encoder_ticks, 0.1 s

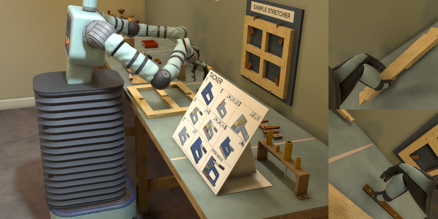R joints 53 28 -36 97 55 -105 81, 578 -98 73, 0 1 -100, 100 3 0, 42, tips 13 12 104, 18 66 105, 3 67 105. L joints 67 44 -48 53 62 -66 62, 711 333 47, 1 0 -100, -95 -31 -1, 26, tips 13 -19 104, 17 -58 105, 4 -58 105. Torso joints 211. Base. Camera -158 -1918 693, 27 89 -37, 96 -29 0
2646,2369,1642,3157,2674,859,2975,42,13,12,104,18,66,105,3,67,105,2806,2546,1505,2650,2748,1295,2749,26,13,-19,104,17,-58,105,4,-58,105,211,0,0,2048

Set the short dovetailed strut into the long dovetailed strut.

2646,2369,1642,3156,2674,859,2975,42,13,12,104,18,66,105,3,67,105,2815,2562,1515,2676,2766,1259,2758,11,16,-47,94,17,-39,99,4,-48,101,211,0,0,2048
